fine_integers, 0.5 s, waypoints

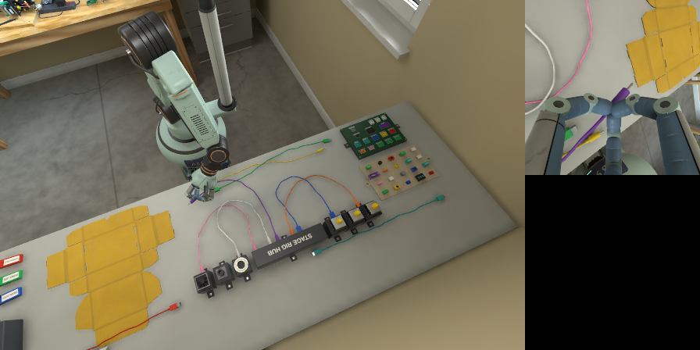R 307 -51 115, 17 -57 -81, -74 -61 28, 1, tips 0 -9 133, 6 3 130, -7 6 133. Base. Camera 742 89 1019, -42 13 -90, 38 92 -4
30729,-5096,11496,23965,-10091,5389,77,0,-887,13272,582,331,12972,-729,623,13308,0,0,0

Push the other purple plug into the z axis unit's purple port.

31531,6767,13521,25556,-7252,6344,0,0,172,12528,-376,-222,12229,621,-370,12063,6,0,1
